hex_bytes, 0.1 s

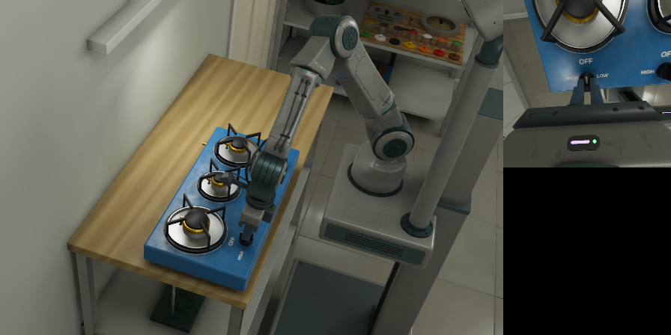R 117 1128 1030, -10 99 3, 31 0 95, 11. Base. Camera 1246, 7 66 75, 99 -11 0

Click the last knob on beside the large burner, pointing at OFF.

7FF801815800800800FFF800800800
